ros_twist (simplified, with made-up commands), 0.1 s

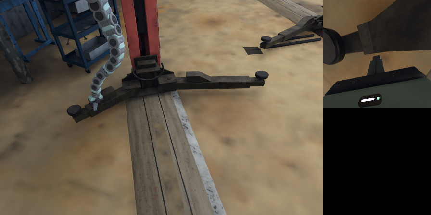R 315 114 171, 27 13 -95, -61 -74 -27, 0. Base. Camera -541 1376 1434, 15 -72 -68, -99 -15 -5

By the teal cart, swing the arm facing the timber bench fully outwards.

twist: {linear: {x: 0.028, y: -0.026, z: -0.065}, angular: {x: 0.04, y: 0.03, z: 0.00}}
gripper: {position: 0.005}
cmd_vel: {linear: {x: 0.000, y: 0.000}, angular: {z: 0.00}}
